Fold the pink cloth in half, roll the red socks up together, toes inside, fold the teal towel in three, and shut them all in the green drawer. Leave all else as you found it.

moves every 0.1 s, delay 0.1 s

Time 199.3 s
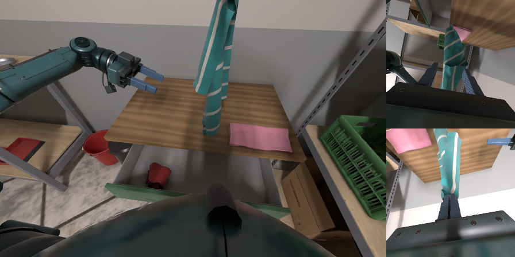C547 R513506349509577564401500514002e573489287 L471559355592538487514500599060e383545297

hold
hold
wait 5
R500500500500502502500
R501499500499503505500
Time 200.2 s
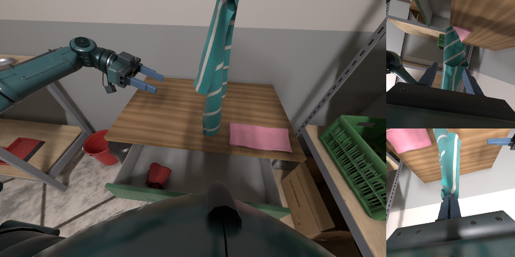C547 R513506349509577564401500514002e573489287 L471559355592538487514500599060e383545297

R501498500498505510500
R501498500498508515500
R501498500498511520500
R501497500497512523500
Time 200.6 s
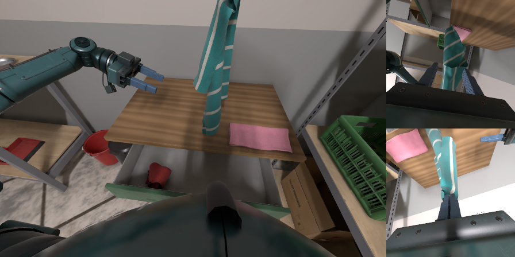C547 R513505349501579561404483524002e576491287 L471559355592538487514500599060e383545297

R502496500495513526500
R502496500494514526500
R502496500493514526500
R501497499491514526500e516508499
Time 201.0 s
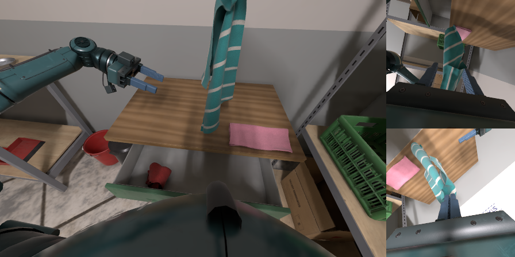C547 R514503349483581556424453544002e583496288 L471559355592538487514500599060e383545297

R501497499490513525500
R502496500488513524500 L500500500
R502496500486513524500
R501497500486512523500
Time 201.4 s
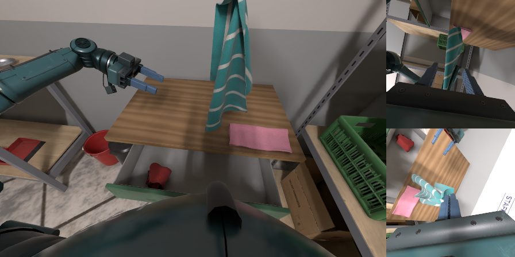C547 R515502349463580548456440566002e588500288 L471560355592538487514500599060e383545297

R501498500484512522500
R500498500483511522500
R500499500481511520500
R501500500479510519500
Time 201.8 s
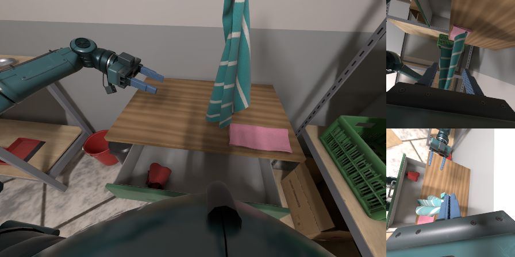C547 R515501349445575537488449585002e591505289 L471560355592538487514500599060e383545297

R500500500479510518500
R500499500480509517500
R500499500483507515500
R500500501486506512500
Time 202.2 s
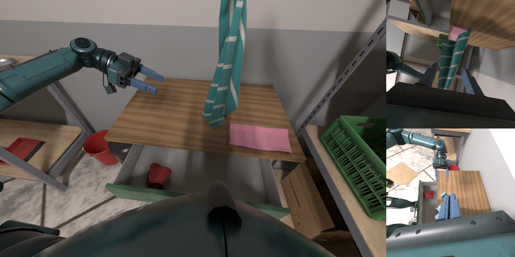C547 R516501349430568523511478597002e592510291 L471560355592538487514500599060e383545297

R500500501490504508500
R500500500494503505500
R500500500497502503500
R500500500
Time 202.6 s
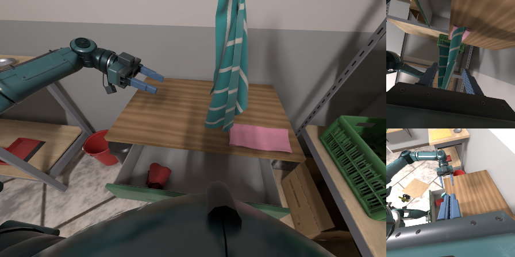C547 R516501349424562519518493598002e593512291 L471560355592538487514500599060e383545297

hold
hold
hold
hold
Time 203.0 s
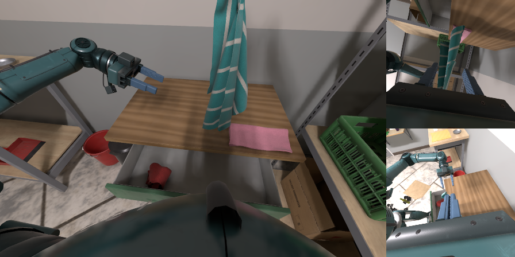C547 R516501349424562519518493598002e593513291 L471560355592538487514500599060e383545297

hold
hold
hold
hold
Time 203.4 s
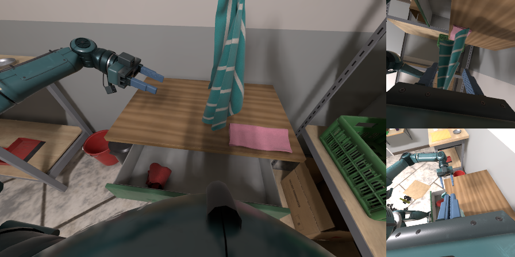C547 R516501349424562519518493598002e593513291 L471560355592538487514500599060e383545297

hold
hold
hold
hold
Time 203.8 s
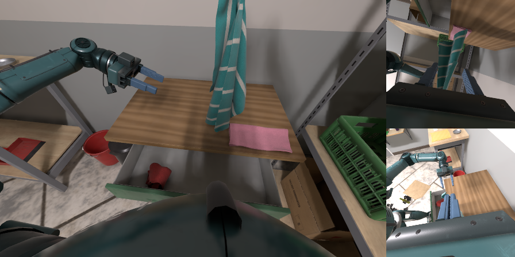C547 R516501349424562519518493598002e593512291 L471560355592538487514500599060e383545297

hold
hold
hold
hold
